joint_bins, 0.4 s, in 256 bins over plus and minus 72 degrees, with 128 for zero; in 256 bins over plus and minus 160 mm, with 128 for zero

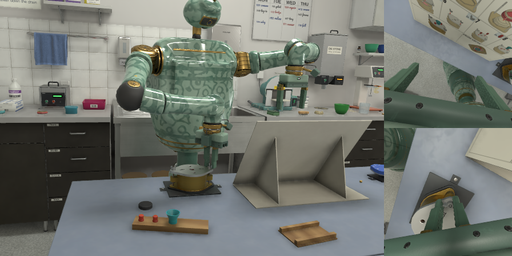R joints 71 31 -94 116 -147 102 121, 341 -91 87, 0 1 -100, 91 42 0, 19. L joints 114 56 -103 121 136 -107 97, 383 241 296, 0 0 -100, 0 -100 0, 110. Torso joints 426. Base. Camera 1243 -685 443, -85 48 -20, 49 87 4

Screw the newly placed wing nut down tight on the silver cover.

127 128 128 129 128 127 128 34 128 128 128 128 128 128 128 255 128 128 128 128
